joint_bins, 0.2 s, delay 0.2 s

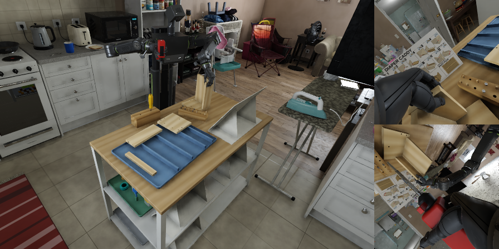R joints 130 96 -107 127 -66 26 75, 488 -289 1217, 100 5 -4, -5 99 -10, 32, tips 13 -3 105, 21 44 100, 4 38 100, -12 40 99, -24 48 90. L joints 112 7 -118 72 82 -58 84, 643 -24 1015, 2 -12 -99, -99 -16 0, 10, tips 12 -26 104, 21 -49 106, 5 -49 105, -8 -35 48, -18 -35 43. Torso joints 691. Base. Camera 1744 -946 1646, -67 47 -57, 53 84 7

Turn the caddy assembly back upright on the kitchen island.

128 128 128 128 128 128 128 52 128 128 128 128 128 128 128 128 128 128 128 128 128 128 128 128 128 128 128 128 128 128 59 128 131 128 128 124 128 129 125 128 128 128 129 128 128 128 128 128 128 128
